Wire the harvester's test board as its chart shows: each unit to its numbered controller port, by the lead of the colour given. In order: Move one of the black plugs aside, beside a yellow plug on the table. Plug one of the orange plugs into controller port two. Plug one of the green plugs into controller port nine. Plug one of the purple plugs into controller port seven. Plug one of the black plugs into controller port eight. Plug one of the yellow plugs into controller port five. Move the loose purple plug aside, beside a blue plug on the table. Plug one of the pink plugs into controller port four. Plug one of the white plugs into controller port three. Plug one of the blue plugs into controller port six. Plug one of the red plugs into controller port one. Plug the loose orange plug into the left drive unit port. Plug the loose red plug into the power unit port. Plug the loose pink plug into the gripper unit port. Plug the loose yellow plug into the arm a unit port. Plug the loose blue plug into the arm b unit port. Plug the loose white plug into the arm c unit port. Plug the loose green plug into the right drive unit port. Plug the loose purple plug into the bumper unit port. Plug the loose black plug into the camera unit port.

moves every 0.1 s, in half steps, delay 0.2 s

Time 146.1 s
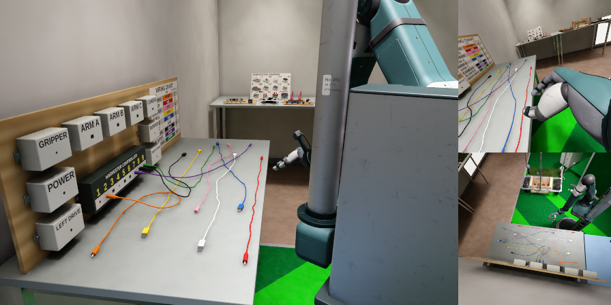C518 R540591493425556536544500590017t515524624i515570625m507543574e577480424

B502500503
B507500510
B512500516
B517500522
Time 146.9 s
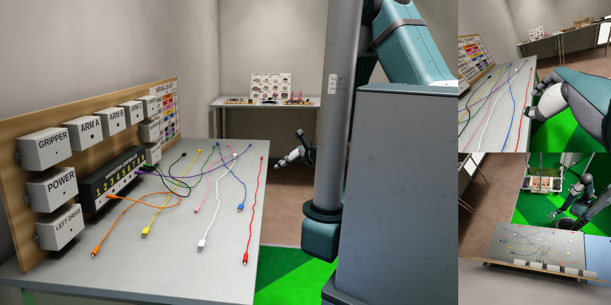C518 R540591496424556533540500592017t515524624i515570625m507543574e580480430

B540502549
R499500502500500500500 B543502555
R497500500 B547502559
B551503563
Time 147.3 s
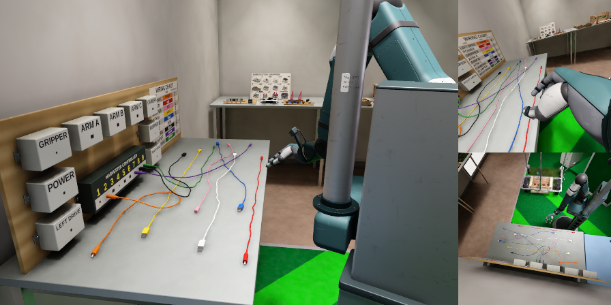C518 R532591501420556523528500596017t515524624i515570625m507543574e581480440

B555503568
B558504571
B560504575
B562505576
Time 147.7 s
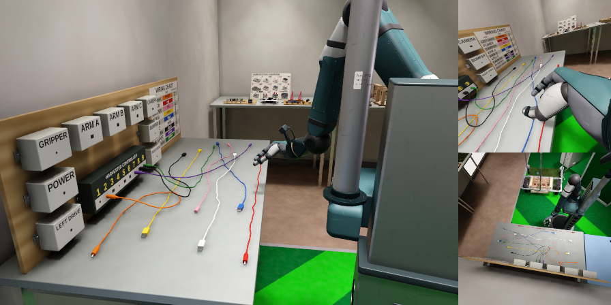C518 R521591506417556507509500600017t515524624i515570625m507543574e580480456

B565505578
B567505580
B568505582
B568506585
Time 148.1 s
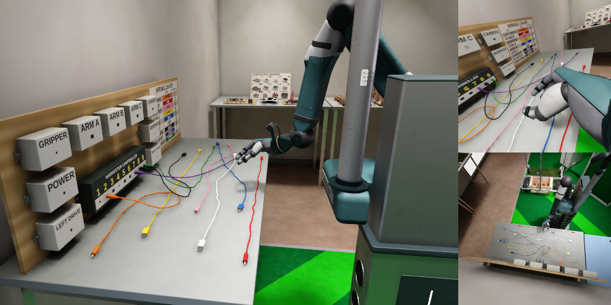C518 R505591510418556488486500599017t515524624i515570625m507543574e575480474

R500500497 B569506586
B570506584
B570506584
B569506584
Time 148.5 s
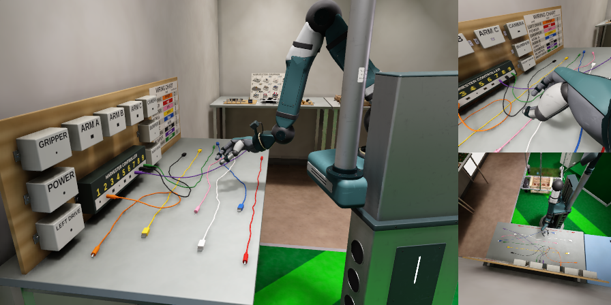C518 R488591509424556468461500592017t515524624i515570625m507543574e564480492

B569506583
R498500499 B568506582
B566506580
B564505577
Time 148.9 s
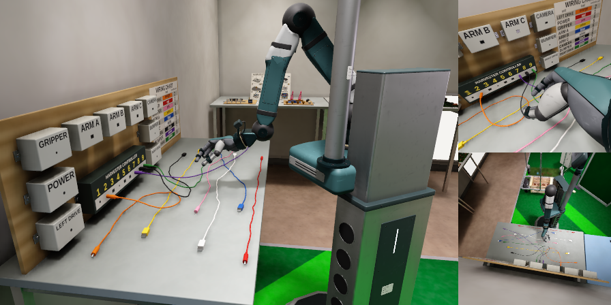C518 R472591504435556449439500579017t515524624i515570625m507543574e550480508

B563505575
B560505573
B558505571
B555504566
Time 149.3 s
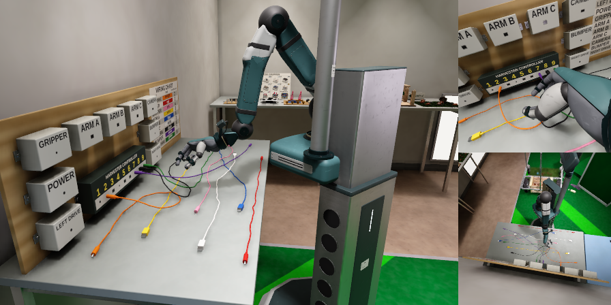C518 R458591497449556435422500562017t515524624i515570625m507543574e533480519

B551504561
B547504556
B544503551
R500500500 B540503545
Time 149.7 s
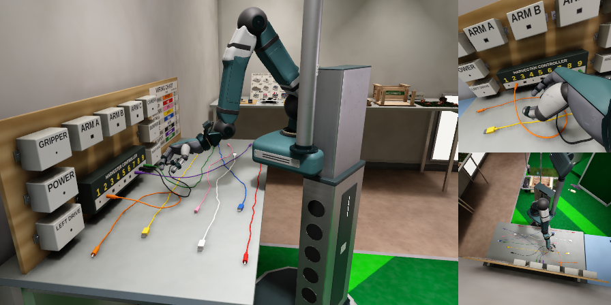C518 R448591487463556426410501544017t515524624i515570625m507543574e516480524

B536502540
B531502534
B527501528
R502498501 B522501522
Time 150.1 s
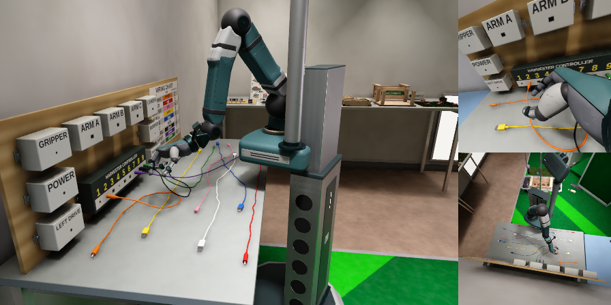C518 R441591479475556421405500530017t515524624i515570625m507543574e504480526

B517501516
R502500501 B513501513
B508501508
hold
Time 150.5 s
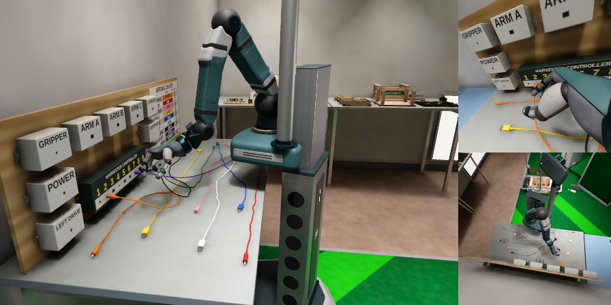C518 R438591474482556419403500522017t515524624i515570625m507543574e497479526

hold
hold
hold
hold
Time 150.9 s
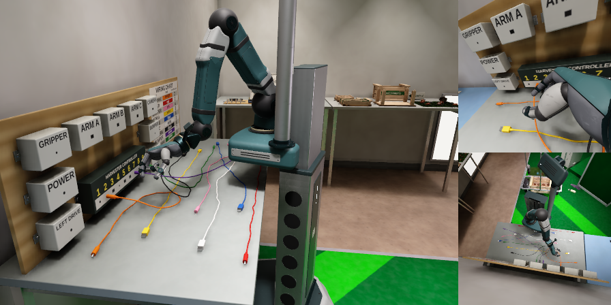C518 R437591474482556419402500521017t515524624i515570625m507543574e495480527

hold
hold
hold
hold
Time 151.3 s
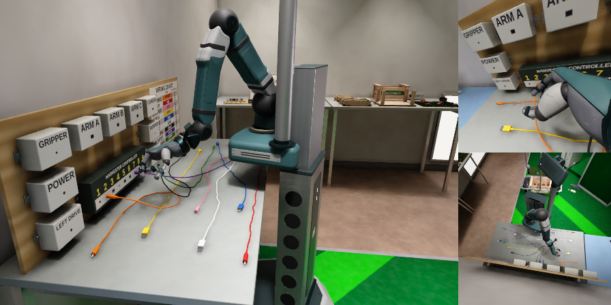C518 R437591474483556419402500521017t515524624i515570625m507543574e495480526

R506516484500496500500 B500500500
R510534467500492500500
R513550448500488500500
R517558438500486500500
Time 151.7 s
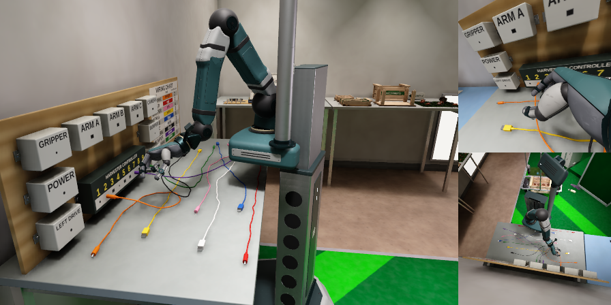C518 R438592472484556419402500520017t515524624i515570625m507543574e494481525

R517564438500486500500
R514566441500488500500
R507560453499492502500
R499548467499496502500
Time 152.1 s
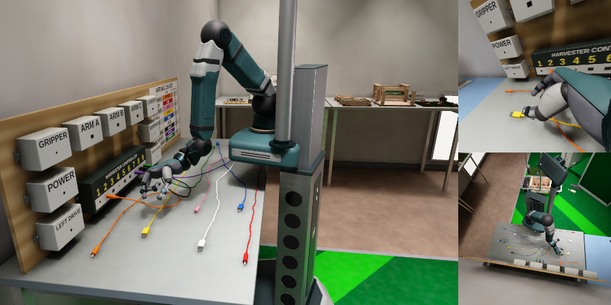C518 R441604460491556418401500511017t515524624i515570625m507543574e488491514

R497528485500498500500
hold
hold
R500498500
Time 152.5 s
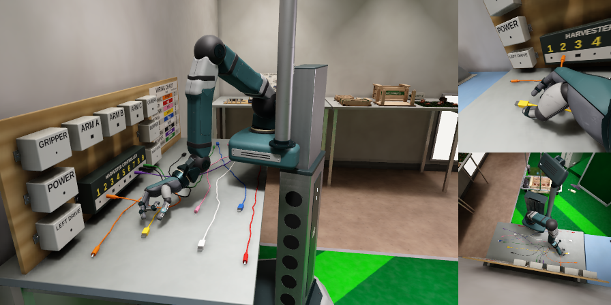C518 R442615453494556417400500507017t515524624i515570625m507543574e484501506

hold
hold
R494506482500498500500
R487514463500496500500
R486522461
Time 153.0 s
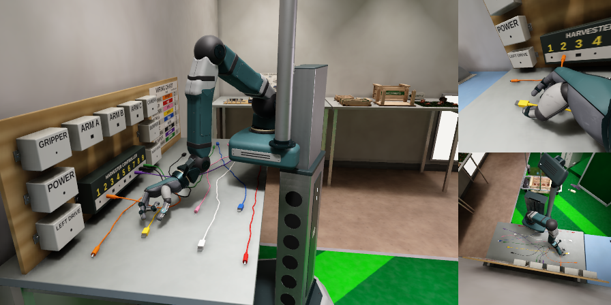C518 R442615453494556417400500507017t515524624i515570625m507543574e484501506

R491524471500498500500
R496524486
R498518496
hold
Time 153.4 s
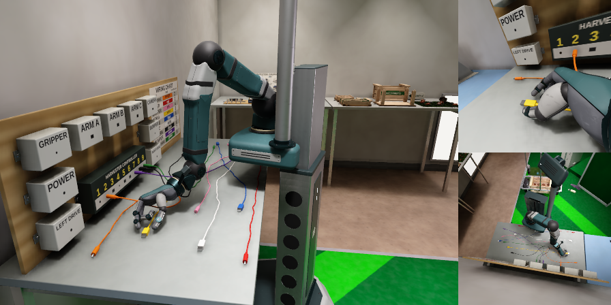C518 R439619445497556417400500504017t515524624i515570625m507543574e483506502

R499504502500500500500
Rt499505500i500496500
hold
hold
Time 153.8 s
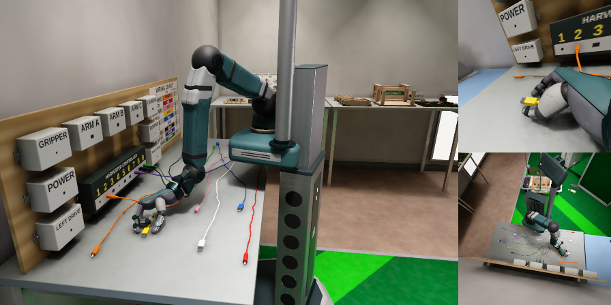C518 R439621444497556417400500504018t516524624i516569625m507543574e482508501

Rt498504500i499496500
R502502501t498504500i499496500
Rt499504500i500495500
Rt499504500i500494500
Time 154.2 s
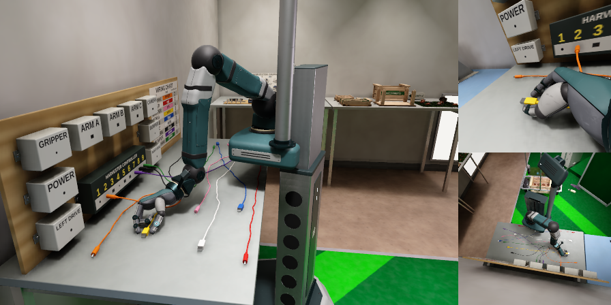C518 R439621444496556417400500504012t517528624i516567625m507543574e482508501

Rt499505500i500494500
Ri500494500
Rt499505500i501493500
Rt500504498i501494498
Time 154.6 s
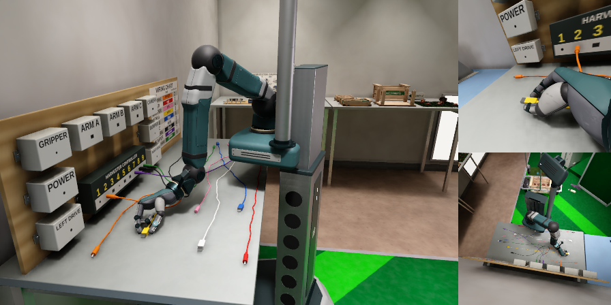C518 R439621445496556417400500504006t516532625i516562626m507543574e482508501

Rt500509497i502489496m500500498
Rt500515495i502485494m500500497
Rt500515495
Rt500516495i502485495m500500497
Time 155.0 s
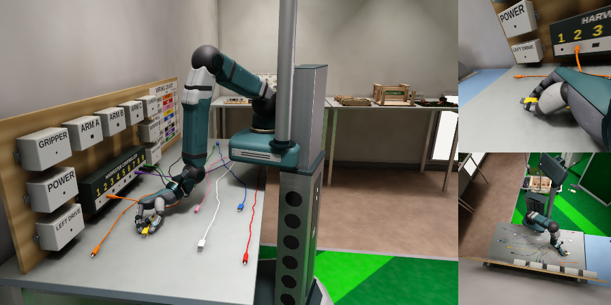C518 R439621445496556417400500504004t517533625i516560626m507543573e482508501

Rm500500497
Rt500515495m500500497
hold
Rm500500497
hold
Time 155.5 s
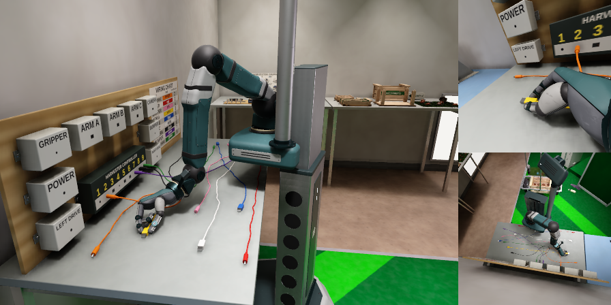C518 R439621444497556417400500504003t516534624i516559626m507544568e482508501

hold
Rm500500497
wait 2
R503494500m500501498
R507484498
R516472490500496500500t501513496i502487495
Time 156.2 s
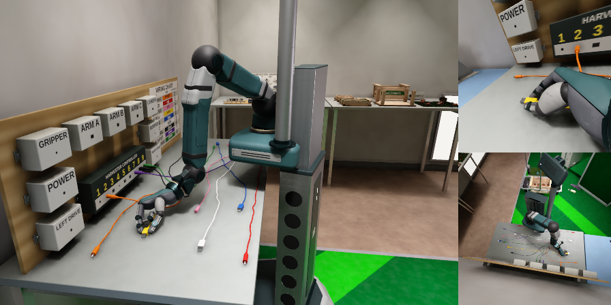C518 R439621444496556417400500504003t516534624i516559626m507544564e482508501

R528466480499492502500t500508498i501492497
R547472461500488500500t500507498i501493498m500500501
R563478446500484500500
R569482438500482500500
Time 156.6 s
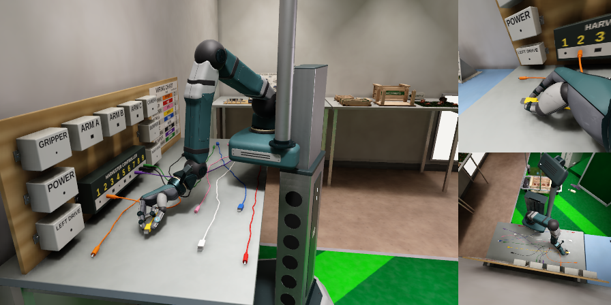C518 R443616442499556417400500501003t516534624i516559626m507545562e485504502

R570482441498482499500t501507498m499500501
R560484449498484499500
R547488461500488500500
R527494478
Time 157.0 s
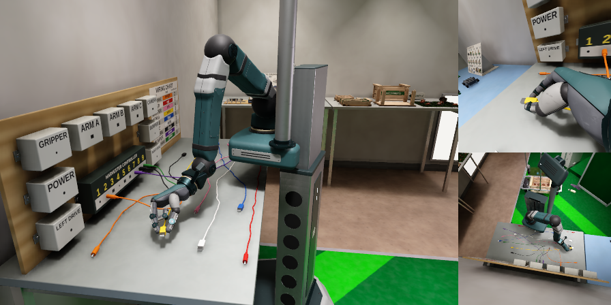C518 R456612431509556417401500489004t515534624i515560626m507545563e494500498

R511498491
hold
R503500500500500500500
hold
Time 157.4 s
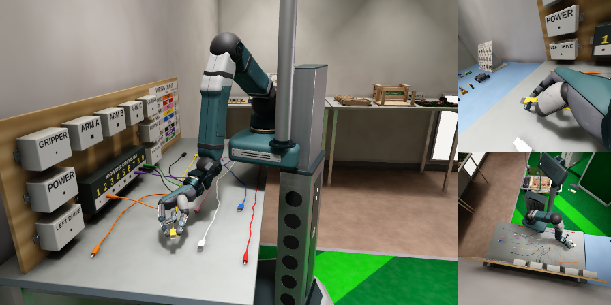C518 R463610425514556418401500483004t516534624i515560626m506545564e497499496

hold
hold
B497500496
B490500487
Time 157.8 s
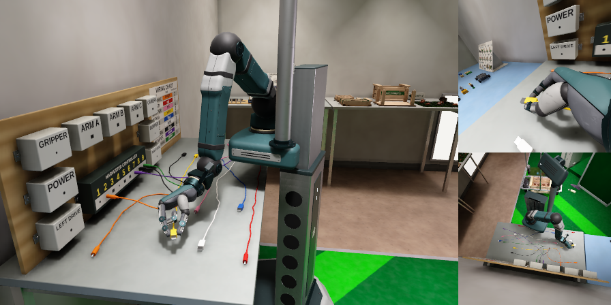C518 R463610425514555418401500483004t516534624i515560626m506545564e497499496

B480500475
R500500500 B470501464
B461502453
R499500502 B453502444
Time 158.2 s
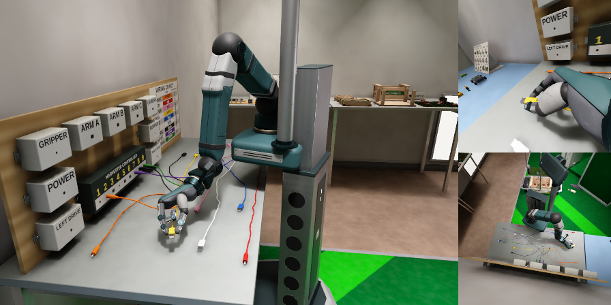C518 R461610428508555417400500491004t516534624i515560626m506545564e501500497

B447503436
B443503429
B440504425
R499500502 B439504423
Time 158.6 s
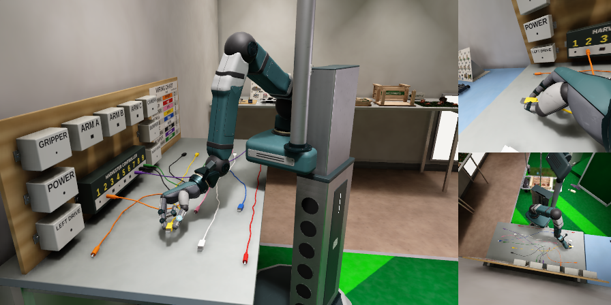C518 R459610434494556417400500507004t516534624i515560626m506545564e508500496

B440504424
B442504428
B446504432
R500500500 B452503440
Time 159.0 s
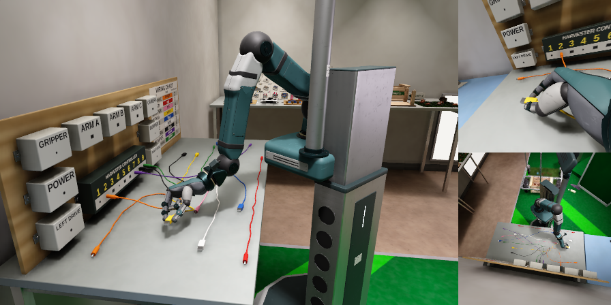C518 R457610444475556421405500530004t516534624i515560626m506545564e519500493

R500500500 B460502450
B468502460
R500500500 B477501471
B487501485
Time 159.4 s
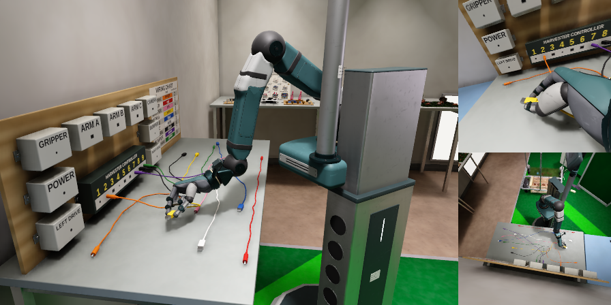C518 R458610451462556426411500546004t516534624i515560626m506545564e527500488

R501500498 B495501494
R500500500 B495501494
B489501488
B482501482
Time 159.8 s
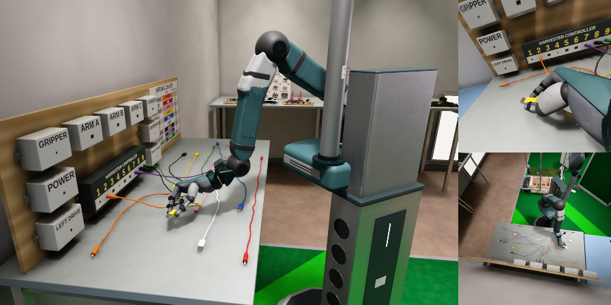C518 R459610452459556427413500549004t516534624i515560626m506545564e530500486

B475501478
B469501474
B463502469
R500498500 B458502464
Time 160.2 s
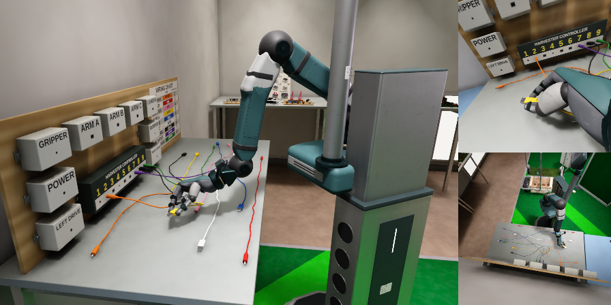C518 R459610453455555430416500555004t516534624i515560626m506545564e532500483

B452502460
R502500501 B447502455
B443503449
B439503445
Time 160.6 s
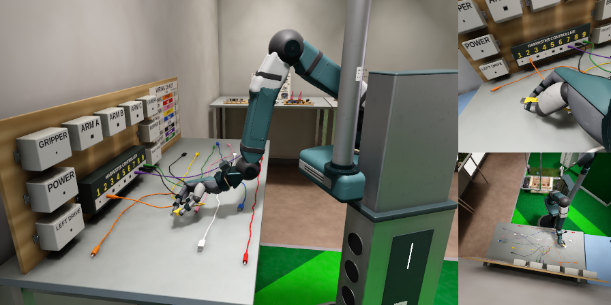C518 R463610453445555437425500566004t516534624i515560626m506545564e540499471

R499500502 B435503443
B433504440
B431504436
B429504436
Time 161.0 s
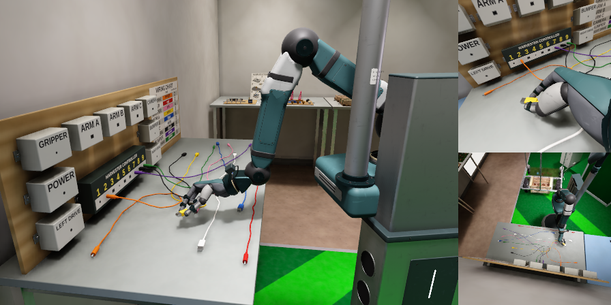C518 R467610452436556446436500576004t516534624i515560626m506545564e545499461

R500500500 B428504435
B426505433
B426505432
B428505435
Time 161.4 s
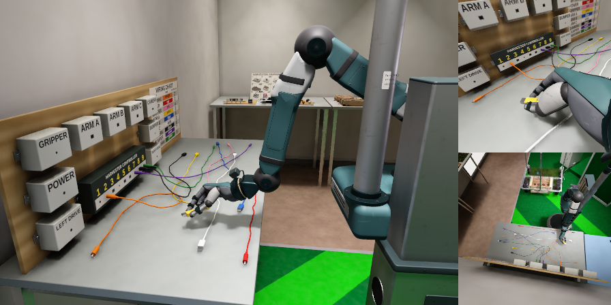C518 R472610451427556460452500588004t516534624i515560626m506545564e550499444

B429504436
B430504438
B432504439
B435504441
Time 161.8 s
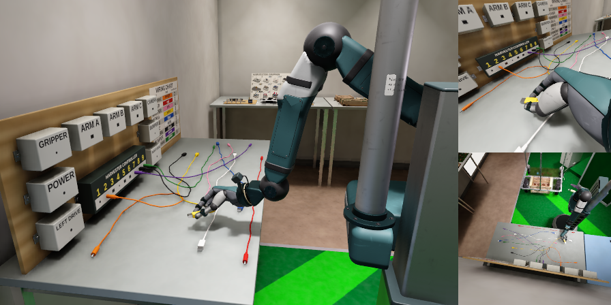C518 R476610448420556476471500596004t516534624i515560626m506545564e552499426

B439504444
B443503449
B447503455
R500500500t501507498 B452502458
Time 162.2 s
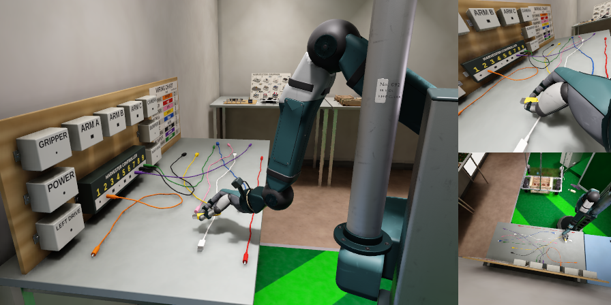C518 R481610446417556492491500600004t516534624i515560626m506545564e549499406

B457502463
R500500500 B463502468
B469501474
B475501481
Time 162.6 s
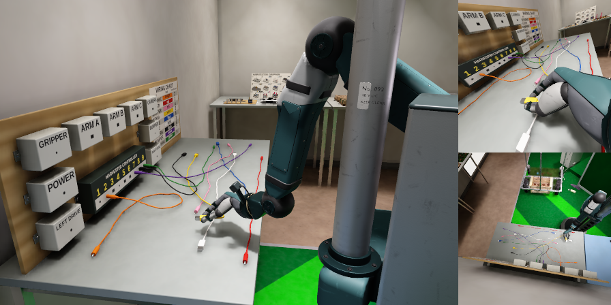C518 R482610443417556502502500600004t516534624i515560626m506545564e546499397

R500500500 B481501486
R500500500 B487500491
B494500497
hold
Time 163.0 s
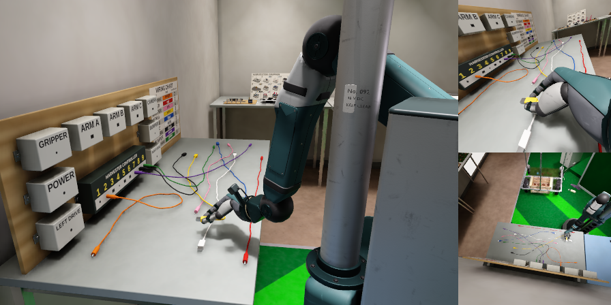C518 R482610441417556507508500600004t516534624i515560626m506545564e543500390

hold
hold
hold
hold
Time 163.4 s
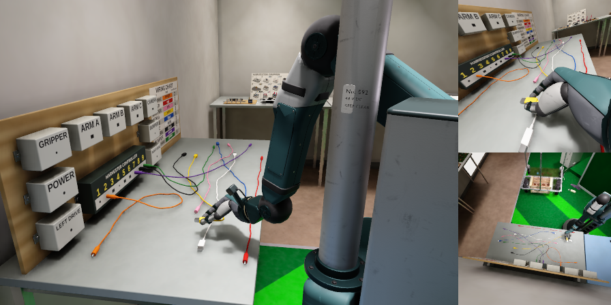C518 R482610441417555506508500600004t516534624i515560626m506545564e543500390

hold
hold
hold
hold
